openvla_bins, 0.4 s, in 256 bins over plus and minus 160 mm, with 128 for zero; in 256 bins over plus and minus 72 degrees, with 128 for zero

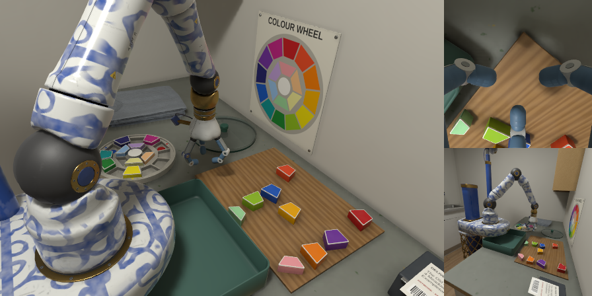R -52 36 890, -3 83 56, 77 -34 55, 47, tips 0 -32 132, 27 16 133, -27 16 133. Base. Camera 614, 3 -83 -56

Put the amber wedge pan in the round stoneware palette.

205 158 93 128 127 127 85 128 128 128 128 128 128 128 128 128 128 128 128
